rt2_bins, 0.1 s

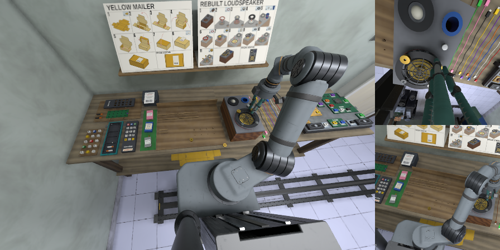R 466 -303 991, -1 0 -100, 87 -49 -1, 25. Base. Camera 7 161 1614, 52 -5 -85, -10 -100 0

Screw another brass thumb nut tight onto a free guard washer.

0 128 128 128 127 128 85 227 128 128 128
